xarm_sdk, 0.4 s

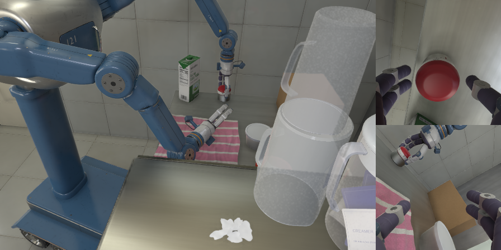R 605 164 108, 26 97 4, 44 -15 88, 82, tips 0 -50 145, 12 49 147, -12 49 146. L 537 455 52, 1 1 -100, 44 -90 0, 80, tips 0 50 145, 12 -48 147, -12 -48 147. Camera 809 -658 717, -30 73 -61, 92 38 1
right.set_servo_cartesian([605.2, 163.8, 108.1, 87.4, -27.7, 166.3])
right.set_gripper_position(554)
right.move_thumb(0.0, -50.2, 145.4)
right.move_index(11.5, 49.0, 146.8)
right.move_middle(-11.5, 49.0, 146.5)
left.set_servo_cartesian([536.6, 454.9, 51.6, -179.9, -0.9, 26.3])
left.set_gripper_position(541)
left.move_thumb(0.0, 49.5, 145.2)
left.move_index(11.5, -47.7, 146.7)
left.move_middle(-11.5, -48.0, 146.7)

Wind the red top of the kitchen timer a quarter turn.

right.set_gripper_position(553)
right.move_thumb(0.0, -50.1, 145.4)
right.move_index(11.5, 49.6, 146.4)
right.move_middle(-11.5, 49.3, 146.3)
left.set_servo_cartesian([536.7, 454.2, 74.2, -179.8, -0.9, 26.2])
left.set_gripper_position(540)
left.move_thumb(0.0, 49.8, 145.2)
left.move_index(11.5, -48.0, 146.7)
left.move_middle(-11.5, -48.0, 146.6)
